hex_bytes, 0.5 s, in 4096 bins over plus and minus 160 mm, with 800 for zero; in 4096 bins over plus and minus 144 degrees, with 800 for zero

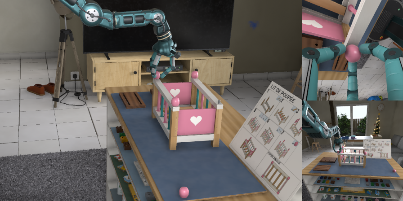R 48 585 1812, -23 97 -2, -97 -24 -8, 30, tips 0 -24 151, 20 12 151, -20 11 152. Base. Camera 795, 1 36 93, 100 -4 0

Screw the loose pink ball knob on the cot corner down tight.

800800800800800800EB38008397F87CA7E77EE85E7C47E4800800800
